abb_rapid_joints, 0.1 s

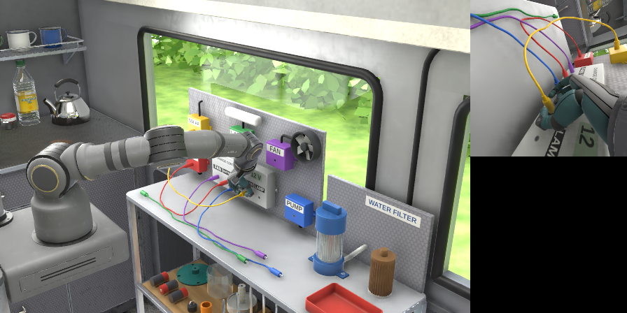R joints 47 74 65 74 -36 49 -96, 597 -14 56, 35 -12 -93, -3 99 -14, 13, tips 14 21 90, 14 58 92, 5 36 61. Torso joints 579. Base. Camera -295 -1134 747, 57 74 -37, 79 -61 -1
MoveAbsJ [47.1,74.2,64.6,74.3,-36.4,49.0,-96.0], vmax, fine, tool0;
g_MoveTo 13.5;
Set_thumb [13.8,21.1,90.3];
Set_index [14.2,58.2,91.5];
Set_middle [4.9,36.2,61.3];
Set_torso [578.7];
Set_base [0.0,0.0,0.0];

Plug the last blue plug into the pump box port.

MoveAbsJ [48.1,72.8,65.2,75.7,-35.9,49.3,-95.4], vmax, fine, tool0;
g_MoveTo 13.9;
Set_thumb [13.7,21.2,90.3];
Set_index [14.0,58.4,92.1];
Set_middle [4.8,36.2,61.8];
